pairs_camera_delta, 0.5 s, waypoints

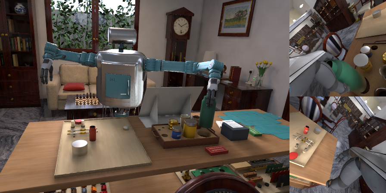R -616 -102 1294, -6 96 28, 0 28 -96, 67, tips 16 6 124, 24 87 125, 7 88 126. L 368 32 1160, -6 96 28, 25 -25 93, 71, tips 15 -4 125, 24 -90 126, 6 -90 125. Base. Camera 1391, 6 -96 -28

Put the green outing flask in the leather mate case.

R: position x=+0 y=+0 z=+0 grip=+1 thumb thumb_x=+0 thumb_y=-1 thumb_z=+0 index index_x=+0 index_y=+0 index_z=+0 middle middle_x=+0 middle_y=+0 middle_z=+0 | L: position x=-2 y=+38 z=+11 rotation rx=-0.2 ry=+0.1 rz=-0.2 grip=-15 thumb thumb_x=+2 thumb_y=-34 thumb_z=-4 index index_x=-1 index_y=+17 index_z=+0 middle middle_x=+0 middle_y=+18 middle_z=-2 | base forward=+0 left=+0 turn_left=+0.0
